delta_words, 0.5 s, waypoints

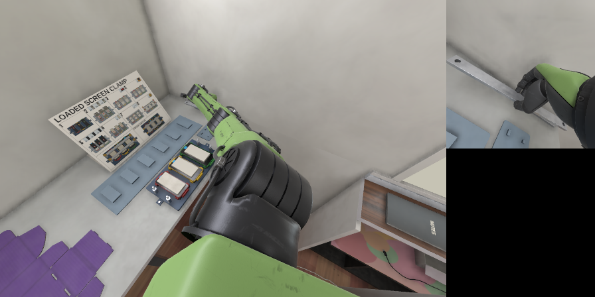R -77 620 754, 3 99 11, 44 -11 89, 17, tips 15 31 124, 24 63 125, 6 63 125, -10 43 56. Base. Head -68 53. Camera 695, 0 79 61, 100 0 0

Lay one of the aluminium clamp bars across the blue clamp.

R left 22 up 6 near 24 tipaway 12 ccw 17 close 15t502515495i499493497m500493498r500500500 B500500500 E501500
